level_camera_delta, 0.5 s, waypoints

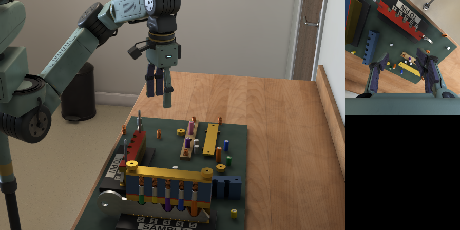R -21 523 1181, 0 100 0, -42 0 91, 68. Base. Camera 744, 1 44 90, 100 -2 0

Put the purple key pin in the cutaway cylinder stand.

R571627575500446500456 B500500500
